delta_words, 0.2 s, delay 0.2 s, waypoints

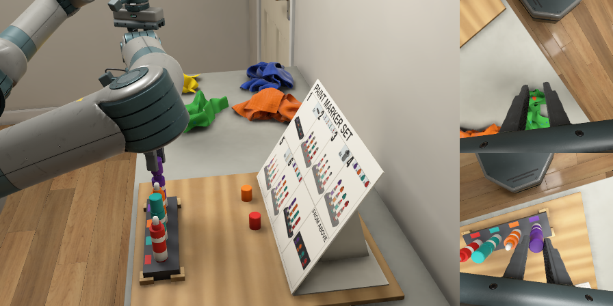R -188 584 975, 0 100 0, 31 0 95, 26. L -255 502 1347, 0 100 0, -93 0 36, 27. Camera 746, -2 50 86, 100 4 0

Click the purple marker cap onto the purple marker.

R down 9 cw 1 close 26 L right 0
